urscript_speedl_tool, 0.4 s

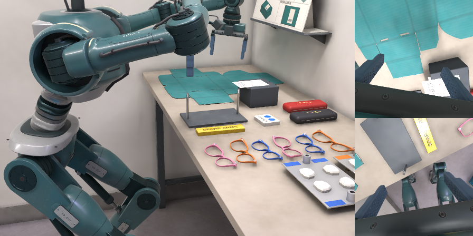R 35 292 1185, 0 100 0, -3 0 -100, 110. L 190 322 1524, -10 100 2, 96 10 -28, 110. Base. Camera 484, 0 36 93, 100 1 0

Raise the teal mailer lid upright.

speedl(in_tool([0.000, 0.000, 0.000, 0.00, 0.00, 0.00]), a=5) # right
rq_move(0) # right
speedl(in_tool([0.000, 0.000, 0.000, 0.00, 0.00, 0.00]), a=5) # left
rq_move(0) # left
set_base([0.076, 0.041, 0.020])
